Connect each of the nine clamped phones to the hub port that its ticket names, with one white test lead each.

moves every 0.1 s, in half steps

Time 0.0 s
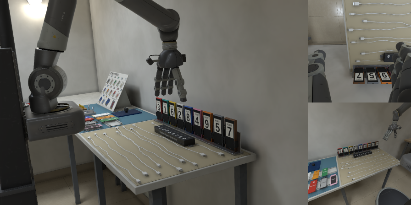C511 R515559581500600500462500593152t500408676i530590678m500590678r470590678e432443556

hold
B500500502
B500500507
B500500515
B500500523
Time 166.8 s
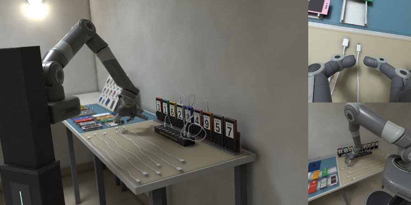C511 R450624735479574564588486545015t500480658i530624657m500518660r470624657e412490690

R486542537
R488538529500502500500
R493528514
R498516506e495516510
R500510502
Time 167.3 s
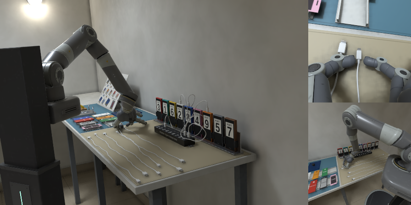C511 R447633741480574564589487543015t500480658i530624657m500518660r470624657e411497694

R500508502
R500508502
Rt500500499
hold
hold
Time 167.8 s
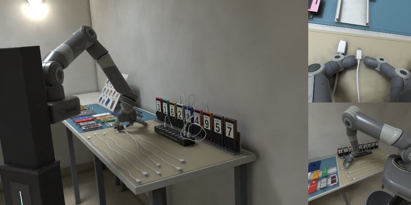C511 R447634741479574564589487544015t500480657i530624657m500518660r470624657e411497694

hold
Rt500500501
hold
hold
Rt500504501m500495500
hold
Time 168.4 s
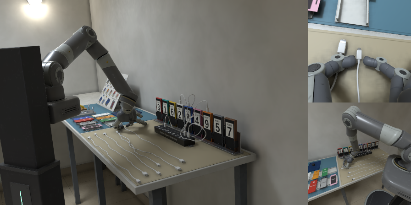C511 R447634741479574564589487544012t500481657i530624657m500516660r470624657e411497694

Rt500504501m500495500
Rt500504501m500495500
Rm500495500
Rt500504500m500495500
Rt500502498i500500501m500494496r500499501
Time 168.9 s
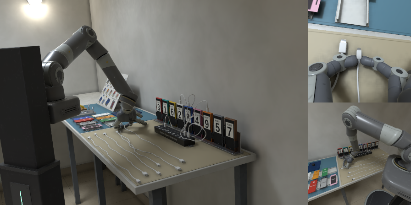C511 R447633741480574564589487543005t500484658i530624657m500512661r470624657e411497694

Rt500508496i500497503m500487492r500494505
Rt500512493i500493506m500480487r500493506
Ri500493506r500492506
R500504500i500492506r500492506
R500500500i500492506r500492506
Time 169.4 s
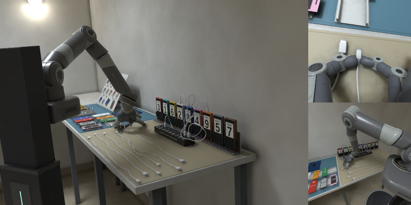C511 R447633741480574564589486543004t500484658i530616664m500511661r470617663e411497694

R500492500i500492506r500492506
R500482500t500513492i500492505r500492505
R500470500i500492505m500480488r500492505
R500462500t500511493i500492505m500484490r500492505
R500466500t500507496i500492505m500489494r500492505
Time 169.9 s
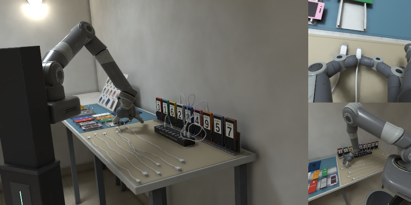C511 R447627741480574565589486543004t500484659i530605671m500511661r470607670e410492692

R502482500i500492504m500490494r500492505
Ri500494503r500493504e494500502
R500500500i500496502
Ri500496502
R500492500
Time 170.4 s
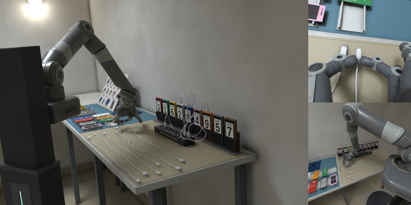C511 R447625741480574564589486543004t500483659i530597676m500511661r470598675e409490691

R504474500
R510454499500500496500
R518436495501496488500
R526426493503490478500e465452478
R530430494504486466500t500508496m500489494r500499500e451456481
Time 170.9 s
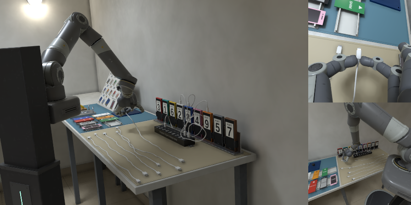C511 R451611740485575565586478546004t500483659i530595677m500511661r470598675e404480686

R530438494502482458500t500509495m500487493e445462485
R530444494502482456500t500510494m500485491r500499500e445470487
R534448494500484454500t500512493m500483489r500498500
R536450494500488454500t500513492m500481488
R536448494498488454500t500514491m500479486
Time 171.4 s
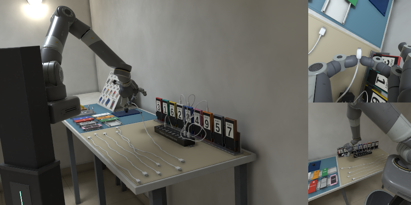C511 R461596738506576565561446557004t500484659i530595677m500511661r470595676e389472683

R538450492496488454500e440492495
R542448492494488454500e440500499
R546450492492490454500e440506501
R548450493490492453500e442514505
R551452491486492455500e445522511
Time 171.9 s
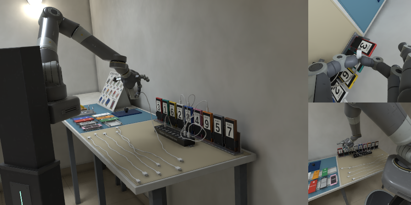C511 R475580736534571561523430568004t500484659i530595677m500511661r470594676e374472682

R555452491482490457500e451528515
R559452489480490457500e459536520
R563452489478490459500e467540522
R565456489474490463500e479544527
R571464488470490464500
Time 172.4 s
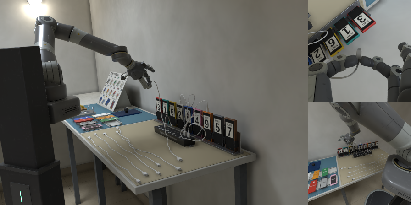C511 R491568732553567552493442581004t500484659i530595677m500511661r470594676e365481688

R575472490468488466500
R575482488466486468500
R575496486465484472500e528562538
R571516486465482476500e534570540
R563540489463480478500
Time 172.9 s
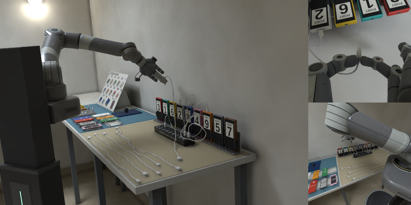C511 R511565728564566539468477592004t500484659i530595677m500511661r470594676e371496697

R550560493467482480500
R534576494477484485500e522584529
R520578495487490489500e513578523
R510564497494496496500e507556514
R504546500t500513492m500480488r500500501e508530506
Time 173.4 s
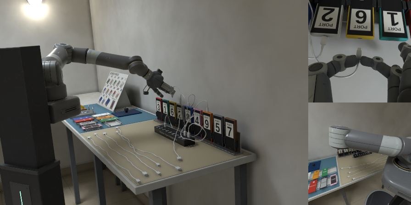C511 R520584727567566533455500589004t500484659i530595677m500511661r470594676e377516704

R500528498500500500500t500512492i500499500m500482489r500499501e502520504
R500516498t500509495i500498500m500487493r500498501e500512502
R500506500t500507495m500490494e502502500
Ri500501500
Rr500501500
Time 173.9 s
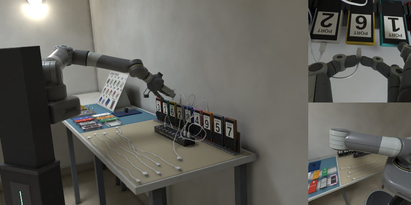C511 R520588727567566533455500589004t500484659i530593677m500511661r470593677e378519705

hold
R500500500
R502504504
R502508504500502498500
R500508502
R498506500m500489494
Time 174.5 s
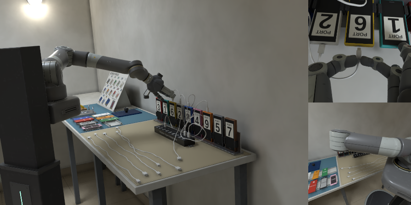C511 R520589727568565533456501590004t500484659i530595677m500511661r470594677e378520705

R500506500t500509495m500487493r500501499
R500506500t500510494m500485491
Rm500484490
hold
Rt500509495i500499500m500487493r500499501
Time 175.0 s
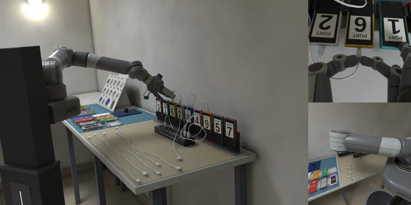C511 R520590727568565533456501590004t500484659i530595677m500511661r470595676e378520705

Rt500510494m500485491
Rt500511493m500483489r500499500
R502504500498500502500t500512493m500482489
R502504500498500504500m500482488
R502504500495500510500i500501500r500501500
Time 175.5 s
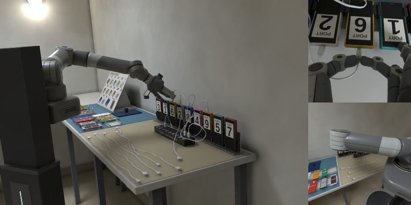C511 R520590727567567532456501590004t500484659i530594677m500511661r470594676e378520705

R502504500491502518500m500482489
R502502502487502523500t500511493m500483490
R502502502483502527500i500499500
R502502502482502529500t500512492m500483489
R502502502482502529500t500512493
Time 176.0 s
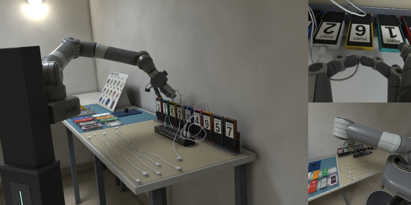C511 R521590727550584521457503590004t500484659i530594677m500511661r470595676e390509702

R500502500482502529500
R500502500482502529500
R502502500483502527500
R502504500483502527500
R502504500485502527500
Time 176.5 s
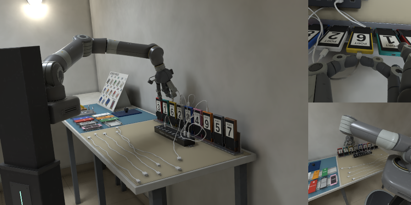C511 R520590727527596505458507590004t500483659i530594677m500511660r470595676e406507699

R502504500485500527500
R502504500487500527500
R500504500489500523500
R500504500493500514500
hold
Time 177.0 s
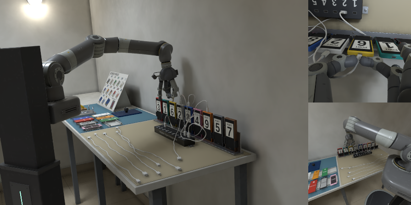C511 R521590727510599495457508590004t500483660i530594677m500510660r470595676e423509694

R498504502502500502500
hold
hold
hold
R498504504490500495500t500517489i500502499m500477485r500501499
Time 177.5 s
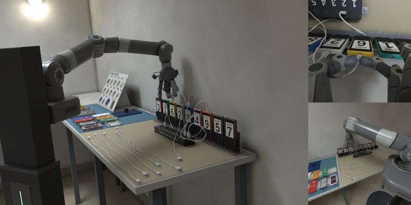C511 R521590727510599495457508590004t500483660i530594677m500510660r470595676e423509694

R496506506482500491500t500518488i500501500m500475483
R496510506486500493500
R498514504m500474483
R500518502r500499501
R500520504
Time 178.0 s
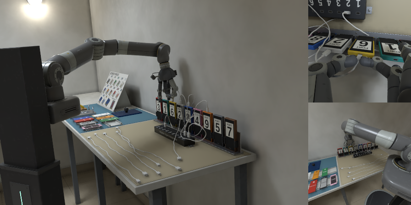C511 R520591727514598487457518589004t500483660i530595676m500510659r470595676e422512695

R498522504
R498526504
R500530504
R500528504
R502528506
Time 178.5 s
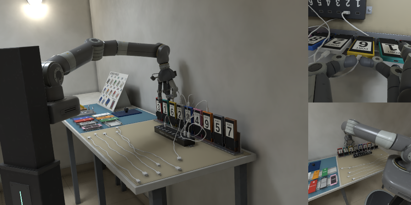C511 R520592727514598487458518589004t500482659i530595676m500509659r470594677e421513695

R504528506
R504522506
R502516504
R500512504
R500506502
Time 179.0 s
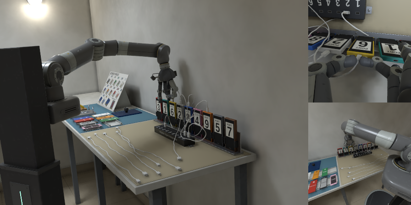C511 R520592727514598487457518589004t500482659i530595676m500509659r470594677e422513695

hold
R500506502
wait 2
R500504502t500518489i500503499m500478486r500503498
R500500502t500509493i500514492m500490493r500515492
R500496502t500499498i500522487m500505499r500522487
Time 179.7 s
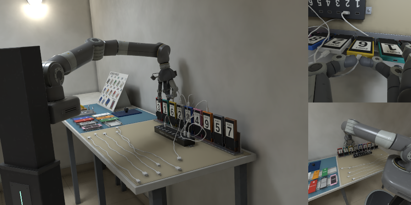C511 R520592728513598487457517589004t500482659i530602673m500509660r470602672e422513695

R500488502t500496498i500519488m500510500r500525483
R498474502t500495499i500516489m500511501r500517487
R496464504t500495500i500510492r500510492
R496452504t500498500i500507494m500503501
R496444502
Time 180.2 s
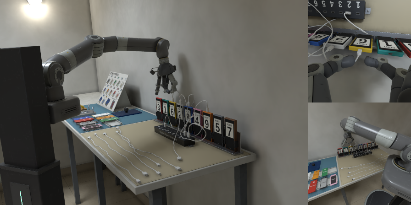C511 R519582728513598487457517589019t500478658i530624658m500520660r470624657e421509694

R494442500
R492450496
R488464495
R488480493500500502500
R492490496
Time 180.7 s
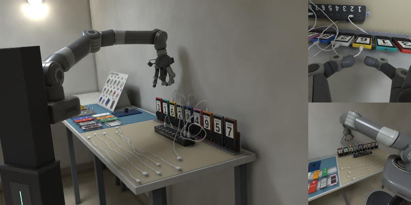C511 R517572727513598488457517589019t500478658i530624657m500520660r470624657e419502693

hold
hold
hold
R487494475
R477488445
R479488409e442470507
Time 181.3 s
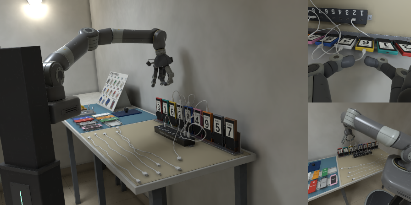C511 R514571722513598488457517589019t500478658i530624657m500520660r470624657e414498693

R486496379
R495508366
R501514364
R503520366
R507524368
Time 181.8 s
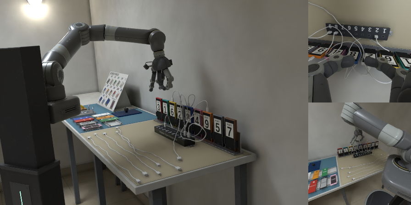C511 R512573686513599488457516589019t500478658i530624657m500520660r470624657e406492693

R509528368494494504500
R509530372490486507500
R510530392485476515500
R509528414481468521500e552528495
R510526428479462523500
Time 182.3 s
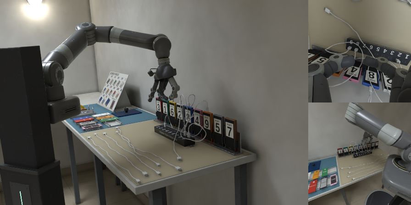C511 R514581654505598480440518578019t500478658i530624657m500520660r470624657e417494690

R510526434479462523500
R508526434479462523500
R507528436479462521500
R507532438479462521500
R507534440479462523500
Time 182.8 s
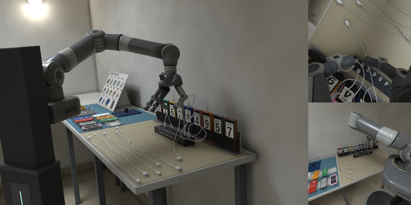C511 R516589636494592461412514546019t500478658i530624657m500520660r470624657e427504690

R507538440479462523500
R507540442481464521500
R505542444481462521500
R505546446479462523500
R505558444479462523500
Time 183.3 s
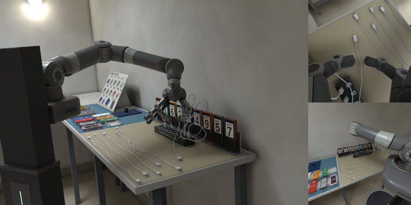C511 R517600619492581442401497510019t500478658i530624657m500520660r470624657e433518691

R507570446481464519500
R504580454485474513500
R502584464492486506500
R503568480
R500546492500498500500
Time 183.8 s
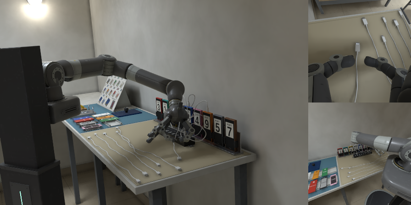C511 R519620608496574432401486491019t500478658i530624657m500520660r470624657e436535691

R500522498
hold
hold
hold
R498506492
R497516482
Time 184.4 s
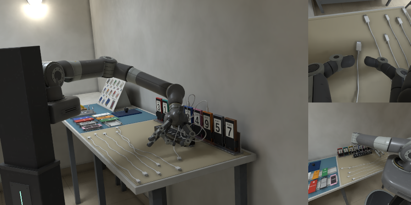C511 R519623607496574433401486490019t500478658i530624657m500520660r470624657e437537690

R498530470500498500500
R498542462500496500500
R498538470
R499526484500498498500
R500516496
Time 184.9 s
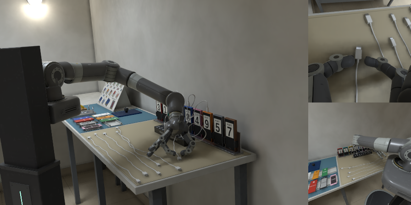C511 R518632600497574432402486489019t500478658i530624657m500520660r470624657e439543688

R498510498
R500508498
hold
Rt500500501
hold
R498504500
hold
Rt500503501m500495500
